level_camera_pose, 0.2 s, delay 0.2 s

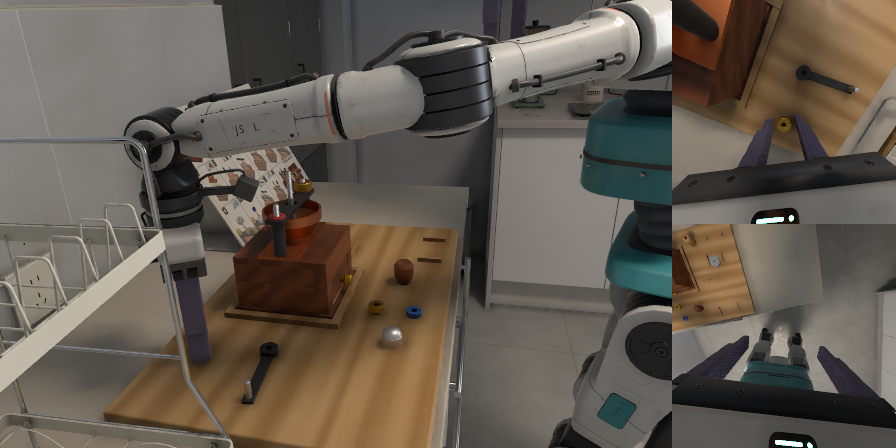R 302 67 1003, 0 100 0, 58 0 81, 128. L -194 379 559, 0 100 0, 30 0 -95, 42. Base. Camera 415, -2 38 93, 100 5 0
R576517501500600500558500581128 L451595390500600500530500405042 B500500500

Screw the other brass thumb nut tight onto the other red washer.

L451595390500600500530500405002
